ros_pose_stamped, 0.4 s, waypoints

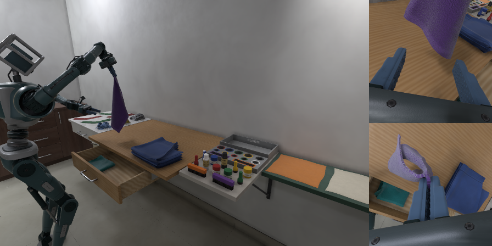R 568 -160 1338, 37 -10 -92, 64 -70 33, 3. L 475 17 1048, 62 -73 -28, -76 -65 -1, 65. Base. Camera -189 -1526 1403, 71 64 -29, 66 -75 -1
right_pose: {position: {x: 0.5680, y: -0.1595, z: 1.3378}, orientation: {x: 0.908, y: 0.371, z: 0.154, w: 0.120}}
right_gripper: {position: 0.0027}
left_pose: {position: {x: 0.4752, y: 0.0175, z: 1.0477}, orientation: {x: 0.727, y: -0.337, z: 0.544, w: 0.249}}
left_gripper: {position: 0.0649}
base: {forward: 0.0000, left: 0.0000, turn_left: 0.000}

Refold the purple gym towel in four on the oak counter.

right_pose: {position: {x: 0.5661, y: -0.1665, z: 1.3376}, orientation: {x: 0.841, y: 0.506, z: 0.136, w: 0.136}}
right_gripper: {position: 0.0014}
left_pose: {position: {x: 0.4798, y: 0.0168, z: 1.0465}, orientation: {x: 0.716, y: -0.361, z: 0.536, w: 0.266}}
